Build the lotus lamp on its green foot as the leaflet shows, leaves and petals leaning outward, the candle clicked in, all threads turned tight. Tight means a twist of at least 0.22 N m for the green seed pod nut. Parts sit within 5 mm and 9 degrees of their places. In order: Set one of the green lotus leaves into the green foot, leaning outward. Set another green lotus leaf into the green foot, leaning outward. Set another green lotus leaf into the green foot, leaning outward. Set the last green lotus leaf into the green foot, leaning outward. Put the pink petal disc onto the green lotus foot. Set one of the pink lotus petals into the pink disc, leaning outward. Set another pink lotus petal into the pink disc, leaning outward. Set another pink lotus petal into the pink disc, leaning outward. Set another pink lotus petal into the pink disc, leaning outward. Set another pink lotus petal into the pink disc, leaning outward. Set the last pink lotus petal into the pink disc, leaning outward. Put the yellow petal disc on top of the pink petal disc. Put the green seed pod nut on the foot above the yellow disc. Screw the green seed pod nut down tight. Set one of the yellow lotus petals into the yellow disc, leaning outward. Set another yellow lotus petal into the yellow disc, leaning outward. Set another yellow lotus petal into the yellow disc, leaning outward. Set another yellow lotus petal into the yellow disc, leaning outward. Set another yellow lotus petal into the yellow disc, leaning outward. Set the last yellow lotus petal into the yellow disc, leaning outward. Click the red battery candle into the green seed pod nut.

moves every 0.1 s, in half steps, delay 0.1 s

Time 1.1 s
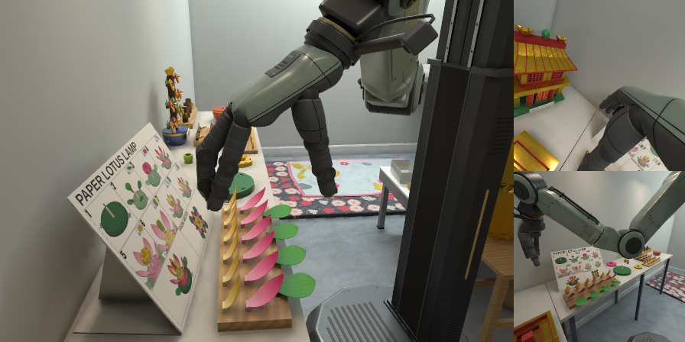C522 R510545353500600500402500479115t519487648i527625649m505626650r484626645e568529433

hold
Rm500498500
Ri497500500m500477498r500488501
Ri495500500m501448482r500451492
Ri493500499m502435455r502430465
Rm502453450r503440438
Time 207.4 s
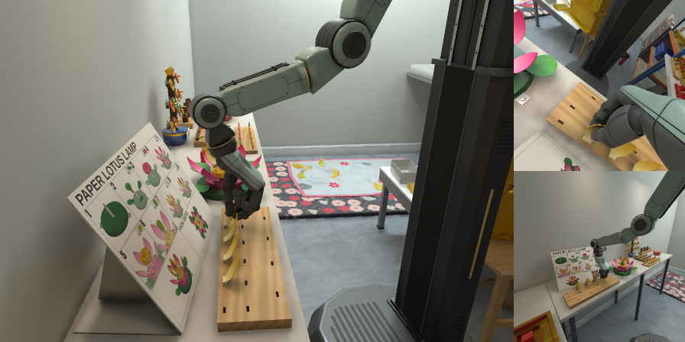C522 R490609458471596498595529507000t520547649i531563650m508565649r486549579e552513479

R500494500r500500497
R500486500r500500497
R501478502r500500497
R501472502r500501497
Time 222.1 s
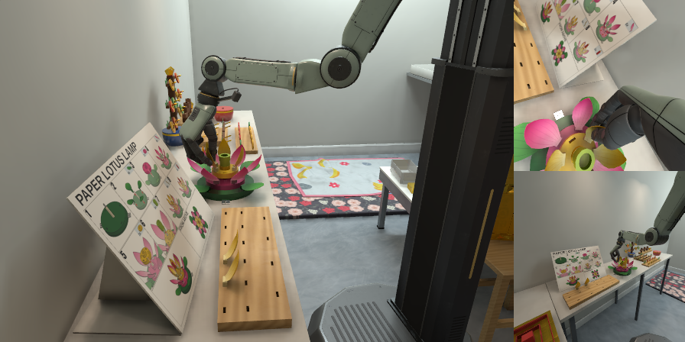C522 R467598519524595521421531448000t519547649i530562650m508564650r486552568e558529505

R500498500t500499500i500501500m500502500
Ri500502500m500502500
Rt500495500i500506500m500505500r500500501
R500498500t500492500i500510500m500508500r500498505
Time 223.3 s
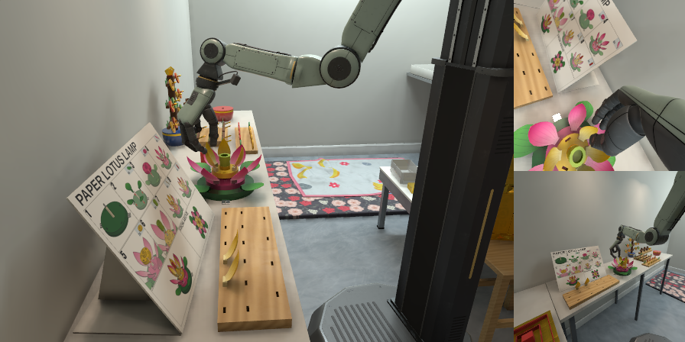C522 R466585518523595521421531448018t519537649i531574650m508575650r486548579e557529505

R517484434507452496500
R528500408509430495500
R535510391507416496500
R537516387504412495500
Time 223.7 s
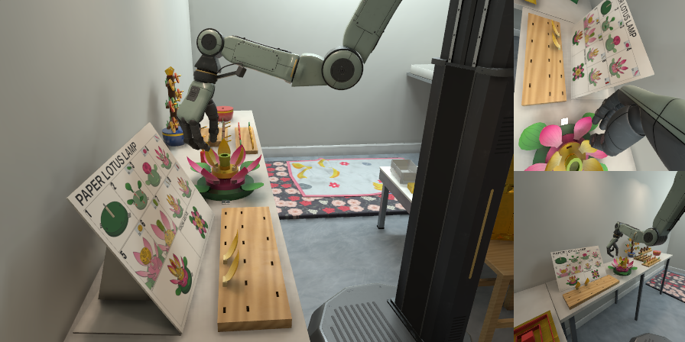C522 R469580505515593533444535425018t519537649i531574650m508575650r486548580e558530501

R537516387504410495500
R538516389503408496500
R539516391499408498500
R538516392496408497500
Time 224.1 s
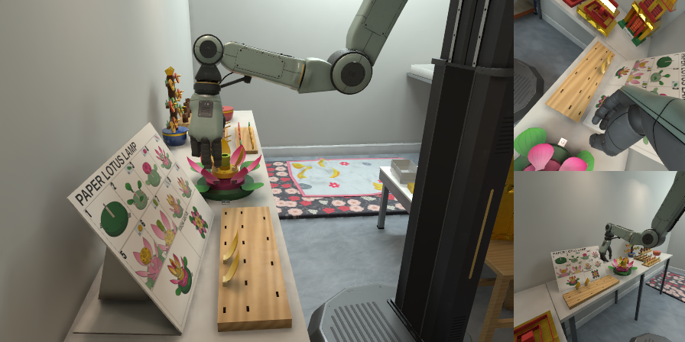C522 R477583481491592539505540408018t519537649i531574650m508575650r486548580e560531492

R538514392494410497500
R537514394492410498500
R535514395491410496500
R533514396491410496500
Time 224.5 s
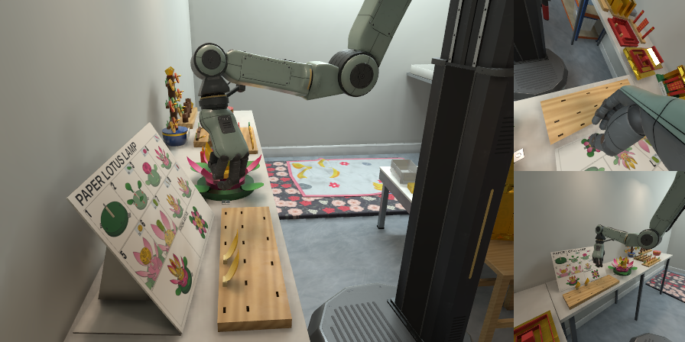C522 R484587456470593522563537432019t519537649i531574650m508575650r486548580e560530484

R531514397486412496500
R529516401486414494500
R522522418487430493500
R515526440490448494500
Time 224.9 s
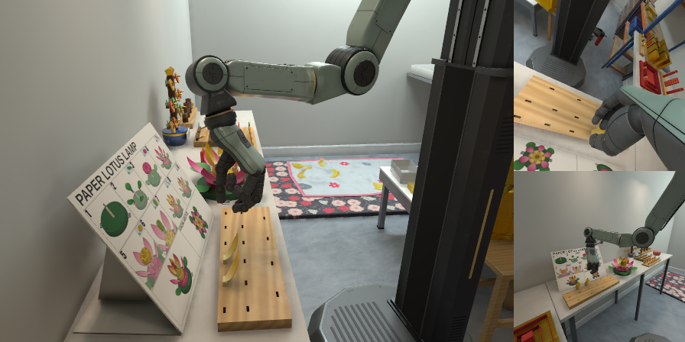C522 R491590432467594492594531484019t519537649i531574650m508575650r486548580e557527475

R507526467494470497500
R502520490
R500510500497498499500
hold
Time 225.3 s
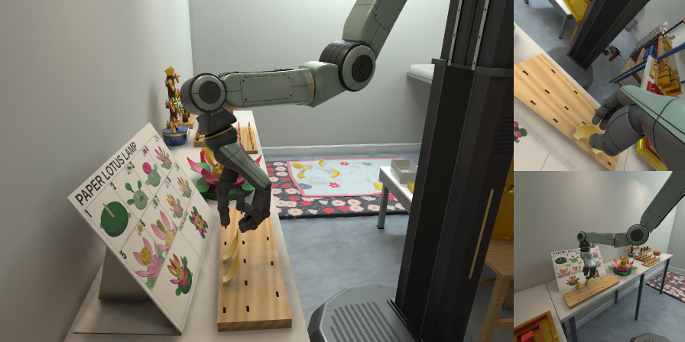C522 R493595423474595481596528508019t519537649i531574650m508575650r486548580e553524469

hold
hold
hold
R499532498501504502500t500504500i500496500m500496500
R500562496502506504500t500506500i500495500m500495500
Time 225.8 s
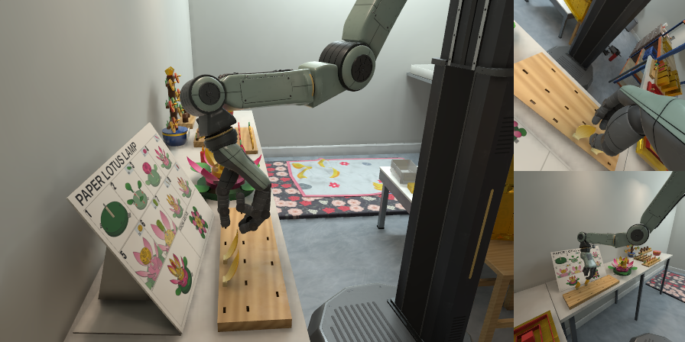C522 R493596423474594480596528508019t519537649i531574650m508575650r486548580e553524470

R501564497i500494500m500495500
R499548498t500505500i500494500m500495500
R498526501t500505500i500494500m500495500
Rt500505500i500494500m500495500
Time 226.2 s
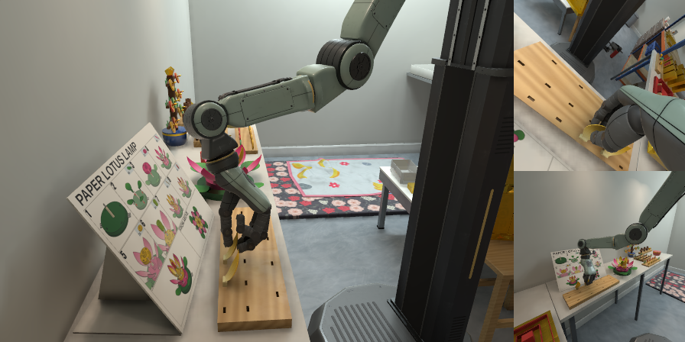C522 R493608423472594482595529505007t519543649i531568650m508569650r486548580e552523468

Rt500505500m500495500
Rt500502499i500498499m500499499
Rt501506497i499497498m500498498r500500498
Rt501508497i499496498m500497498r500500496
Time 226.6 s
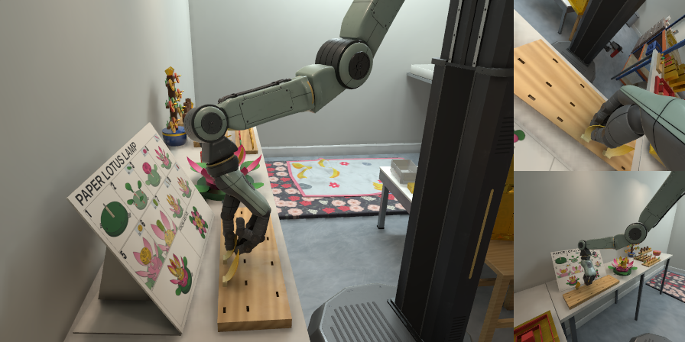C522 R493609423472594481595529505000t519547649i531563651m508564650r486548580e551523468

hold
Rr500500496
R500494500r500500497
R500486500r500500497
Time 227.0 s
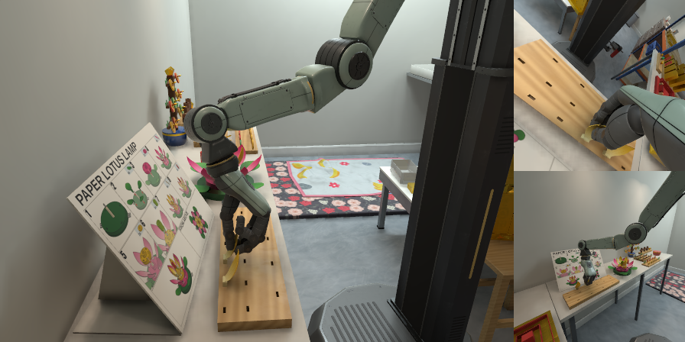C522 R493609423472594481595529505000t519548648i531563650m508564649r486548576e552523468

R502478499t501506498r500501497
R501474502
R499476514500506500500r500501497
R496480531501516502500
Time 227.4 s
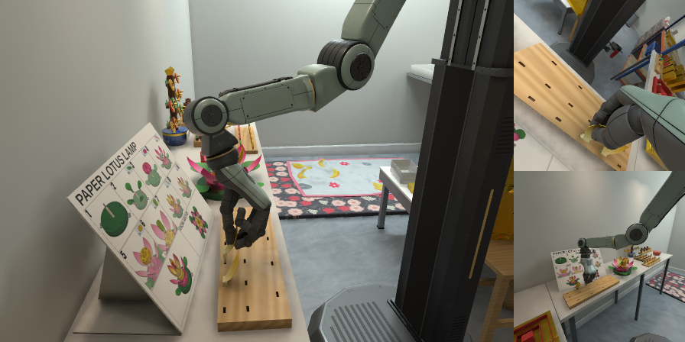C522 R493605423472594481595530505000t519548648i531563650m508564650r486549572e553524469

R493484560504532503500r500501497
R488484588504546503500
R486484605502552504500
R483482613503556505500r500502499
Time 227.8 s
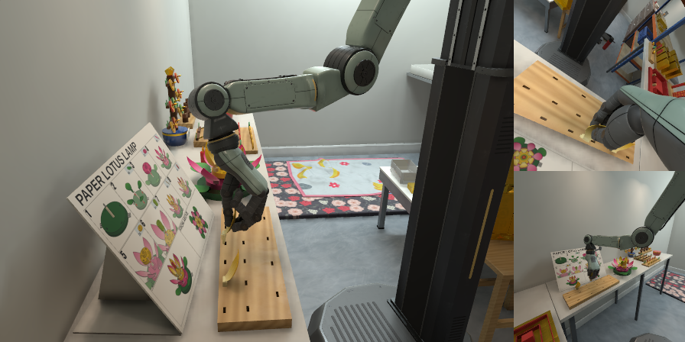C522 R491601436467594490594531484000t519548648i531563650m508564649r486550568e558528477

R484482615505558504500
R483484613505558504500
R481484614504560503500
R481484614504558503500
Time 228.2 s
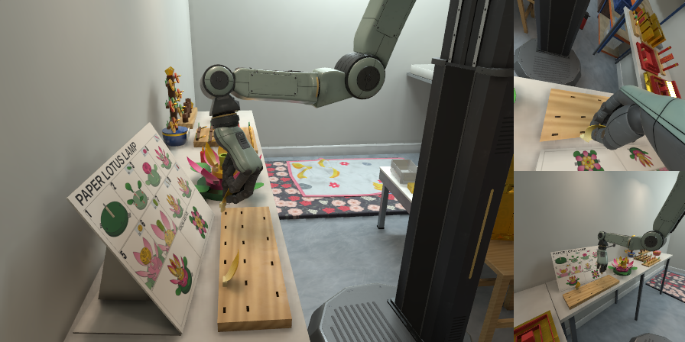C522 R487597462463593507577534447000t519548648i531563650m508564649r486552567e566532488

R480482612504558503500
R481482614502558504500
R481482614501558502500
R481484610501556502500
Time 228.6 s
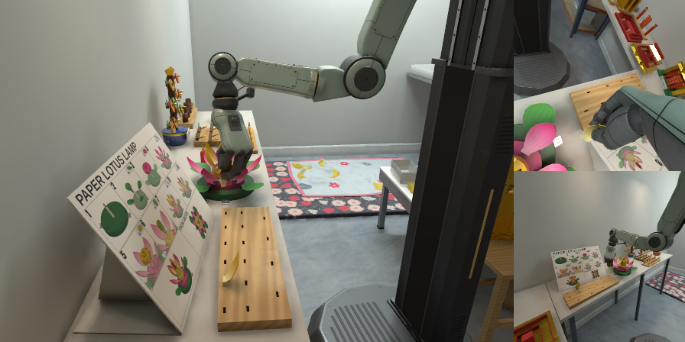C522 R483593487469592523546536419000t519548648i531563650m508564649r486552567e569534495

R483494595501548502500
R485504574501538502500
R491510543503522501500
R496512518503508501500
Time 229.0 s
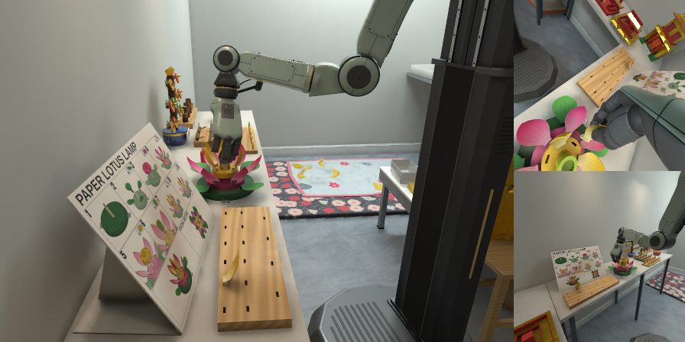C522 R480591509478592532513535407000t519548648i531563650m508564649r486552567e568533501

R499508503503502501500
hold
hold
hold
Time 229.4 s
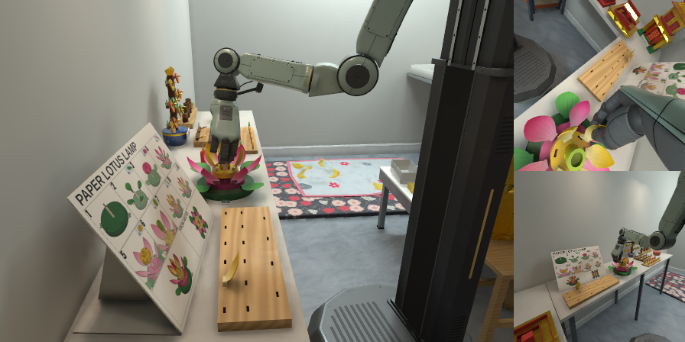C522 R480593511479592534509536407000t519548648i531563650m508564649r486552567e568533502

hold
R502504504494504501500
R503508505489508501500
R498510505
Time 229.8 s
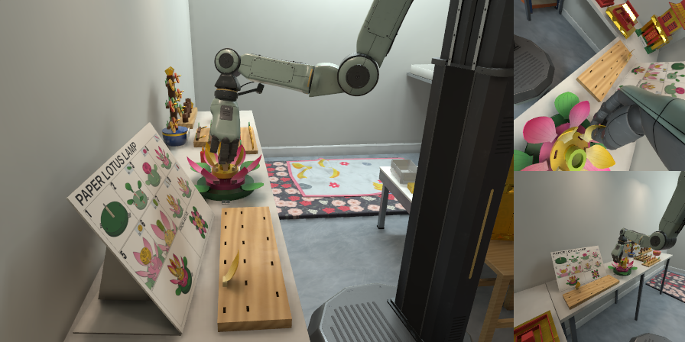C522 R480594512480593532507534406000t519548648i531563650m508564649r486552567e568533502

R493508499
R499506498498500501500
R507506501
R505508504
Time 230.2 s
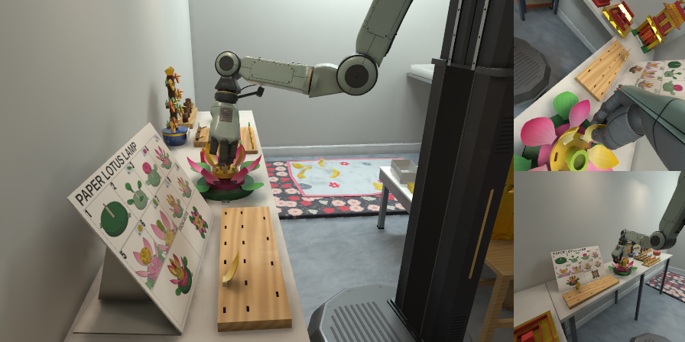C522 R480595512480593530506531405000t519548648i531563650m508564649r486552567e568533503

R498510508
R495508507
hold
hold
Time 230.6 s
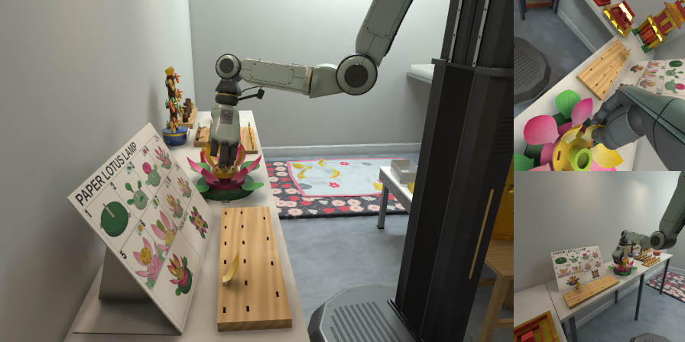C522 R480597513480593529506531405000t519548648i531563650m508564649r486552567e568533503

hold
hold
R500508500t500503499i500498499m500499499
R498516501t501500500i500499500m500499500
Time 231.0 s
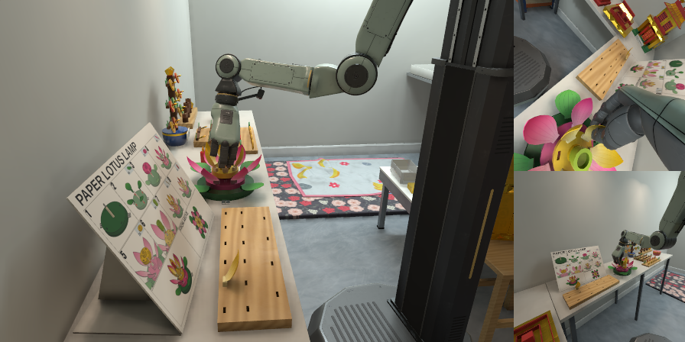C522 R480597513480593529506531405000t519548648i531563650m508564649r486552567e568533503

Rt500499500i500501500m500501500
Rm500501500
Rt500499500i500502500m500502500
R500498500i500502500
Rt500495500i500505500m500505500r500500501
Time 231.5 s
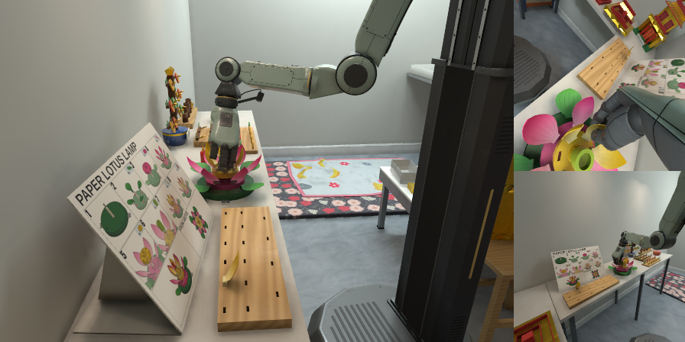C522 R479599513480593530506531405000t519546649i531564650m508566650r486552567e567533503

R500496500t500492500i500509500m500508500r500498505
R500490500r500499506
R502480499r500499506
R501464497i500502500m500502500r500499506
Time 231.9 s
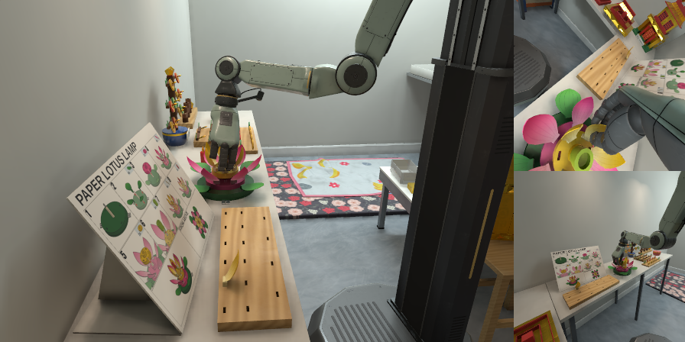C522 R479598513480593529506531405014t519539649i531572650m508573650r486551572e567533503

R501452497r500498505
R499446498r500498504
R500446496
R501452486501496497500
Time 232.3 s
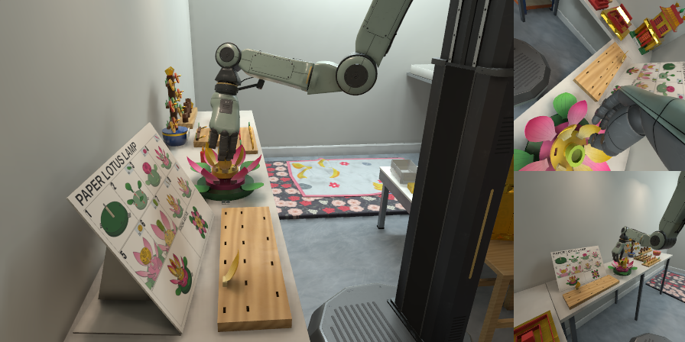C522 R480588513479593529506531405018t519538649i531574650m508575650r486549578e567533503

R505462470503490496500r500500501
R509482441504478495500
R514502411505468493500
R518516393504460491500
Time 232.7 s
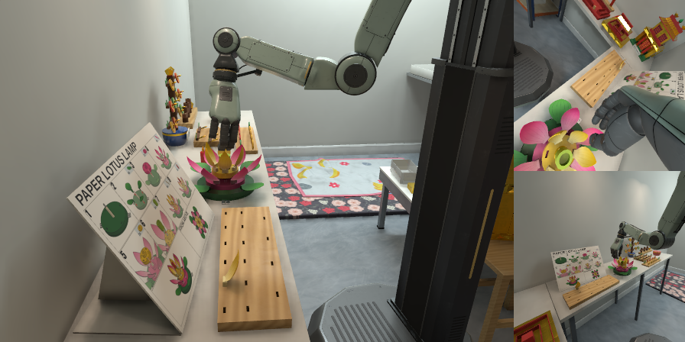C522 R481580505479593529515533407018t519538649i531574650m508575650r486548579e566533501

R519520386504456491500
R520520388506456490500
R519520386506456490500
R519522386505456493500
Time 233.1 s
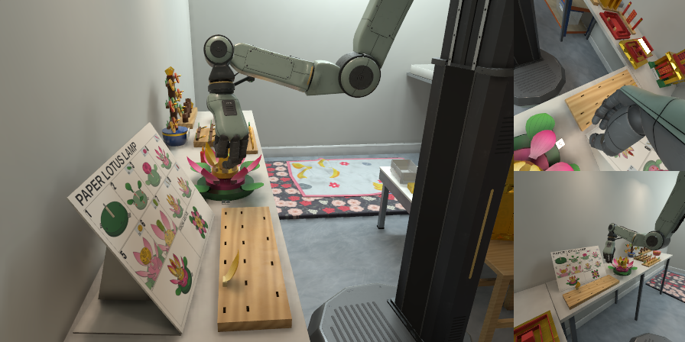C522 R485584481476593527546535418018t519538649i531574650m508575650r486548580e565532493

R520522385505456493500
R520520385504454491500
R519520386504454491500
R519520390505458493500
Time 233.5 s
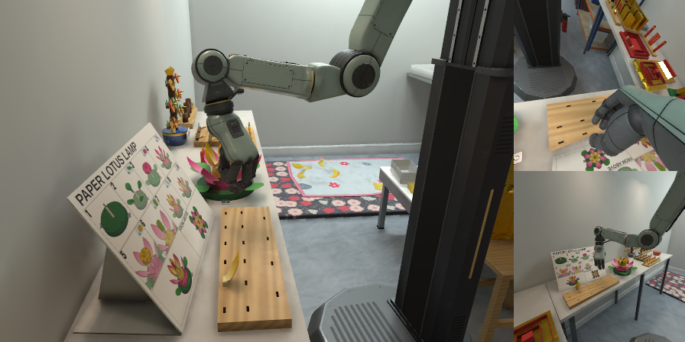C522 R489589455473594523573535441018t519538649i531574650m508575650r486548580e560530483

R518518398505460493500
R512514421504468495500
R509508448503480496500
R506504477499490498500
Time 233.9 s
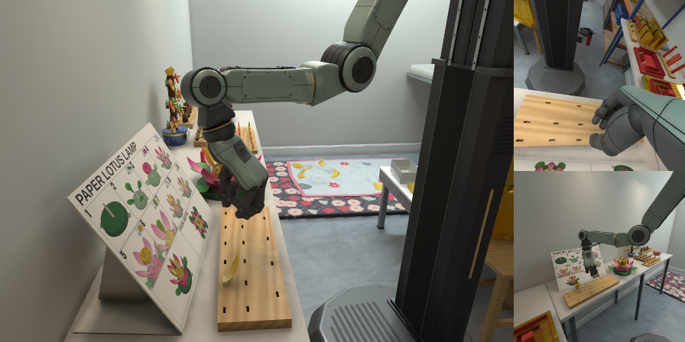C522 R492593433472594520588534467018t519538649i531574650m508575650r486548580e554525470

hold
hold
hold
B501500500
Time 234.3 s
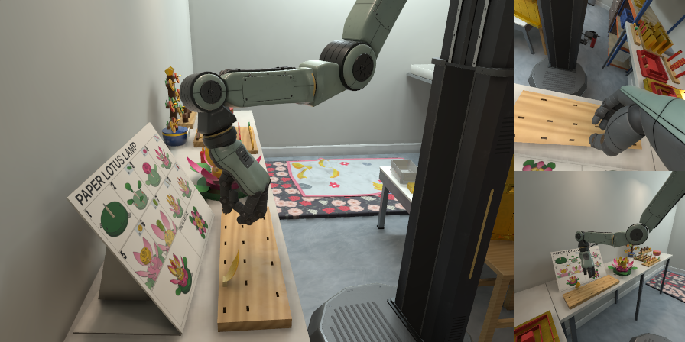C522 R493593430471594519590533471018t519538649i531574650m508575650r486548580e553524468

B509500500
B522500500
B533500501
B536500501
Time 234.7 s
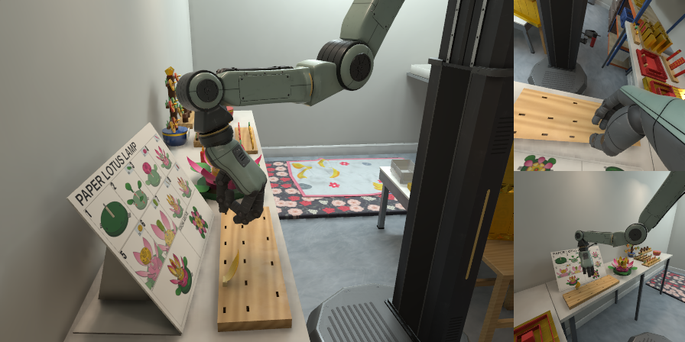C522 R490593430471594519589534471018t519538649i531574650m508575650r486548580e549524467

B531500501
R502498499 B518500501
hold
hold
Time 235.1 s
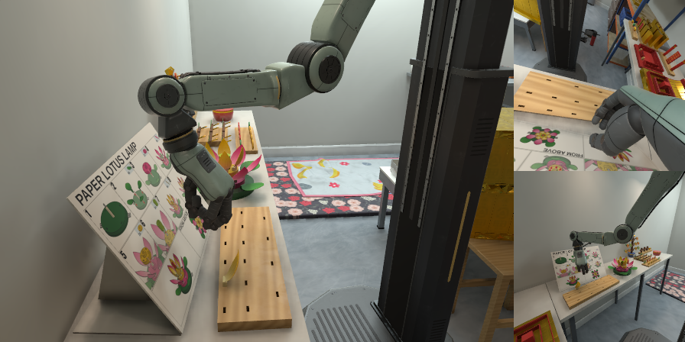C522 R475594426472594519590532471018t519538649i531574650m508575650r486548580e536524464

hold
hold
hold
hold
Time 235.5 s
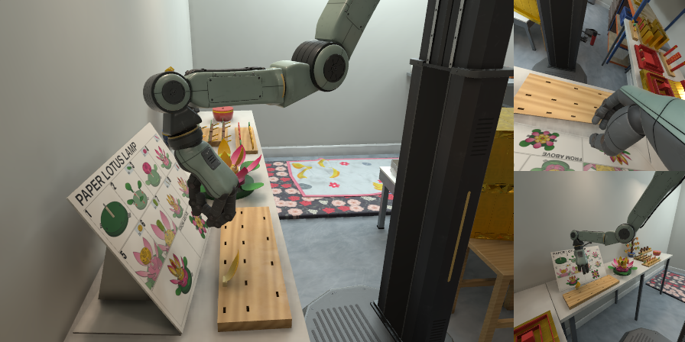C522 R477593426471594519590533471018t519538649i531574650m508575650r486548580e537524464

hold
R504496500
R508492494500496500500
R515488481502490499500
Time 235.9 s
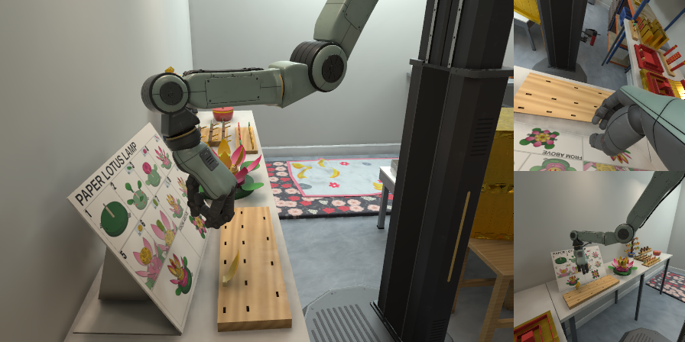C522 R477593426471594519590533471018t519538649i531574650m508575650r486548580e537524464

R533486460505480497500
R554484440507470496500
R568488428504466498500
R568496428501466502500
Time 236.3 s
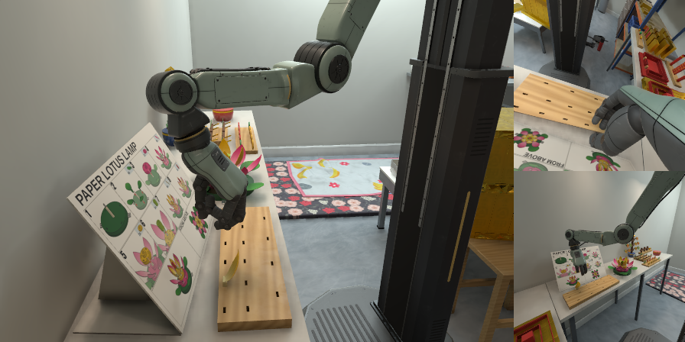C522 R484590418470594517594532485018t519538649i531574650m508575650r486548580e540523460

R550512444504472498500
R530528463509482491500
R511530483507492492500
R502522495
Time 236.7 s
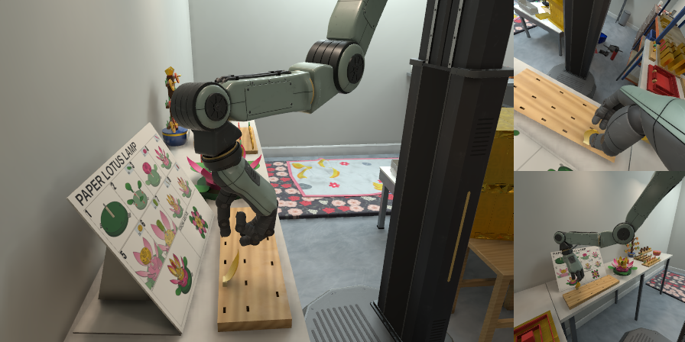C522 R495592405469594515595530506018t519538649i531574650m508575650r486548580e543522451

R500512500499500498500
hold
hold
hold
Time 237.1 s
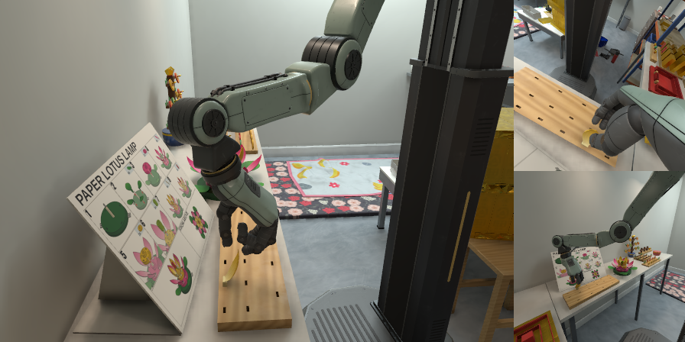C522 R496596405471594515596529508018t519538649i531574650m508575650r486548580e542520450

hold
R496532500t500503500i500497500m500497500
R493562499t500505500i500495500m500495500
R495562498
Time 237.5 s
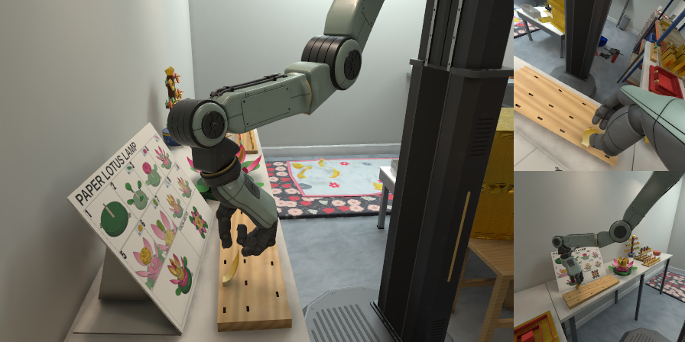C522 R495598405471594515596529507017t519538649i531574650m508574650r486548580e541520449

R496548497498500501500t500504500i500495500m500495500
R499526498t500504500i500495500m500495500
Rt500504500i500495500m500495500
Rt500504500i500495500m500495500
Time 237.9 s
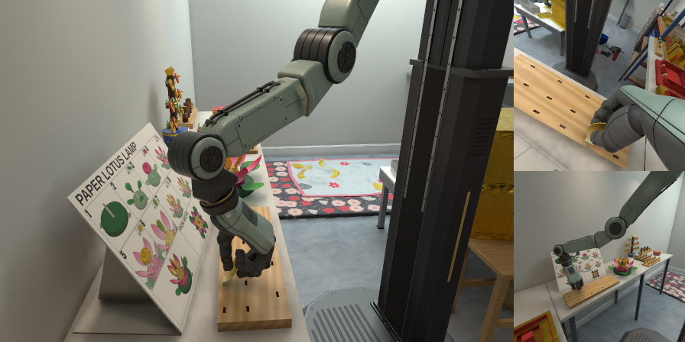C522 R494609404470594515595529507005t520544649i531568650m509568650r486548580e538516446

Rt500504500i500496500m500495500
Rt500504500
Rt500503499i499498499m499499499
Rt500507497i499497498m499498498r500500497
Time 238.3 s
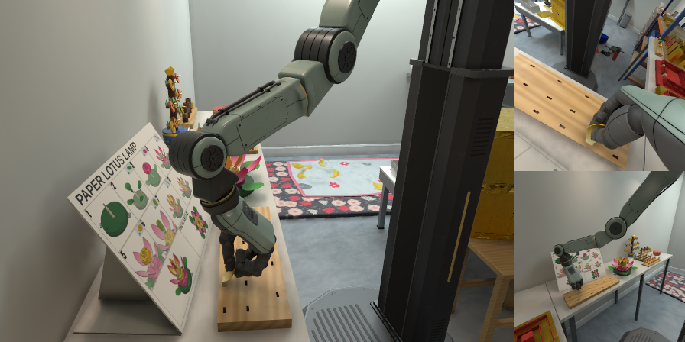C522 R494609404470594515595529507000t520547649i531563650m509563650r486548580e538516446

Rr500500496
R500494500t501508498i499496499m500496499
R500488500m500496499r500500497
R500480500t501507498r500500497
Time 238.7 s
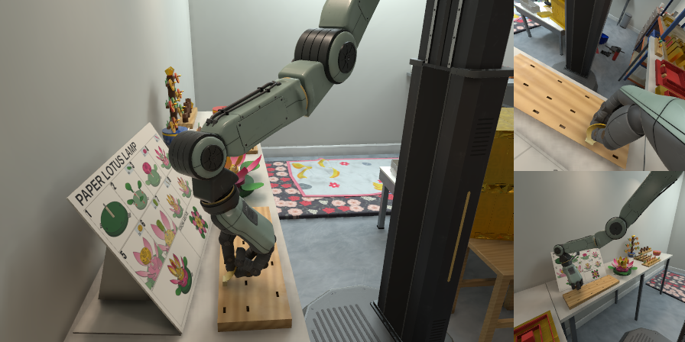C522 R494609404470594515595529507000t519548648i531563650m508563650r486549576e538517446

R501474502r500500497
R498474508503508501500r500501497
R496478518506520503500r500501497
R490480537512540510500
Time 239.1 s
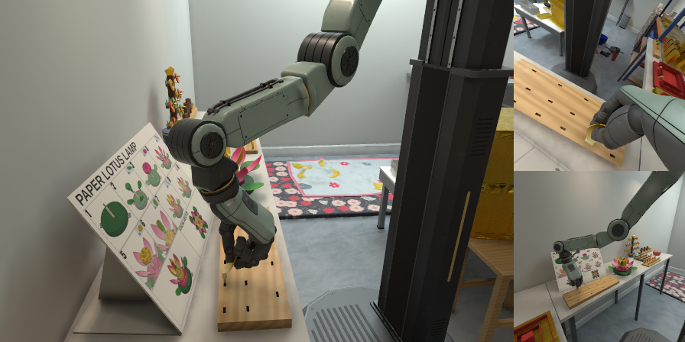C522 R494604405470594516596529505000t519547649i531563650m508563650r486549573e539518448

R484480556519560515500r500501497
R483480566523574517500
R483480570524580519500
R484480572524584519500r500501498
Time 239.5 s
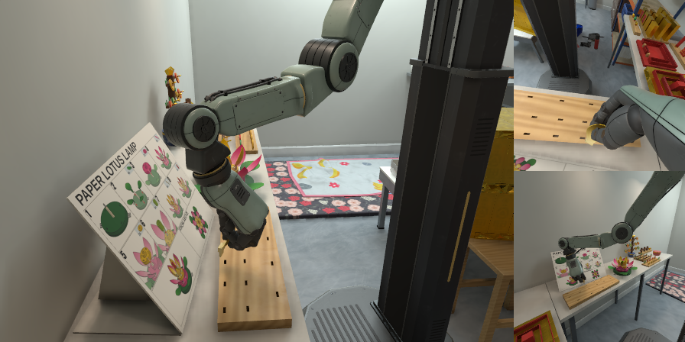C522 R491599417473588540587540471000t519547649i531563650m508563650r486550569e541522455

R487480573525586516500
R488482572525586516500
R490482571524586519500
R492482570524586519500
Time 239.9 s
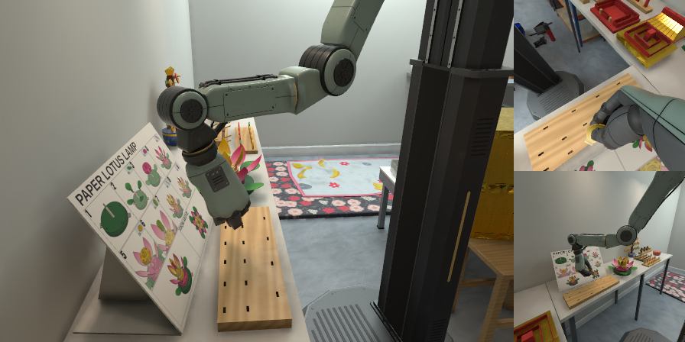C522 R489594434498576565548558434000t519547649i531563650m508563650r486551567e542526464

R492484570523586517500
R492486570522588516500
R492486570522588516500
R492486570521588518500
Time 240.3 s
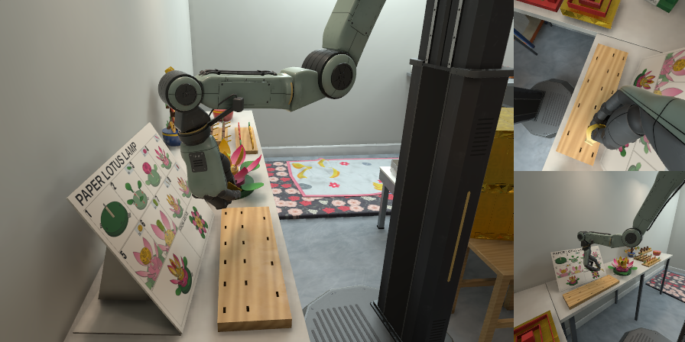C522 R489590450534567566492572431000t519547649i531563650m508563650r486551567e544529473

R494486569518588522500
R495486568517588523500
R495488564516580521500
R498494539511548512500
